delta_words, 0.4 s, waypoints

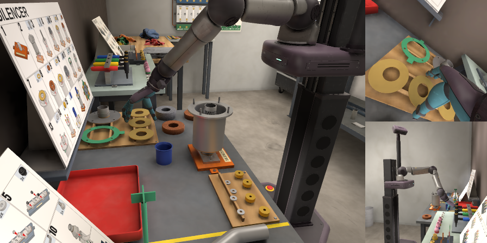R -164 436 951, 0 100 0, -99 0 -11, 96, tips 15 -12 123, 21 101 126, 4 106 125, -13 106 122, -28 104 102. Base. Camera 469, 1 42 91, 100 -2 0

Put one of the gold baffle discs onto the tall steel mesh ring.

R down 17t500500500i500504499m500500500r500501500l500500500 B500500500
